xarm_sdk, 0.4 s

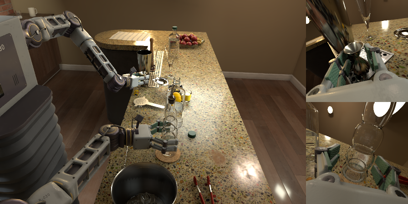R 641 85 92, 96 26 -9, 26 -96 1, 95. L 454 664 41, 50 83 -23, 86 -51 -1, 50. Camera 624 -573 644, -7 85 -53, 100 9 1
right.set_servo_cartesian([640.5, 84.9, 91.8, 176.2, -85.1, 19.0])
right.set_gripper_position(724)
left.set_servo_cartesian([454.3, 664.2, 41.1, -177.6, -76.5, 56.7])
left.set_gripper_position(381)

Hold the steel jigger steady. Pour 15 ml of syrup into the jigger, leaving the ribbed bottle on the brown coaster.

right.set_servo_cartesian([637.1, 82.7, 91.6, 176.5, -85.0, 18.7])
left.set_servo_cartesian([452.9, 659.7, 41.7, -177.6, -76.6, 56.7])
